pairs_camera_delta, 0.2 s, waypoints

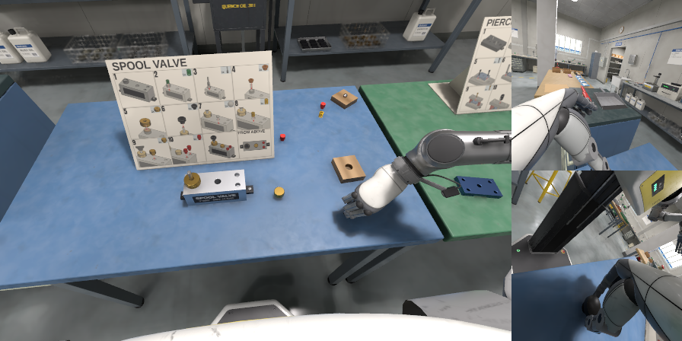R 251 100 608, -19 39 90, -80 46 -37, 21, tips 14 20 134, 16 68 135, 7 47 75, -11 43 67. L -547 -44 337, -14 -21 97, 98 8 16, 104, tips 9 10 133, 25 -112 135, 6 -113 135, -11 -113 131. Base. Head -6 54. Camera 578, 0 -59 -81

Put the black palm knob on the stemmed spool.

R: position x=-5 y=-17 z=-15 grip=-15 thumb thumb_x=+1 thumb_y=+18 thumb_z=-3 index index_x=+3 index_y=-16 index_z=-5 middle middle_x=+0 middle_y=+0 middle_z=-3 ring ring_x=+0 ring_y=+0 ring_z=-3 | L: position x=+0 y=+0 z=+0 | base forward=+0 left=+0 turn_left=+0.0 | head pan=+0.2 tilt=+0.0
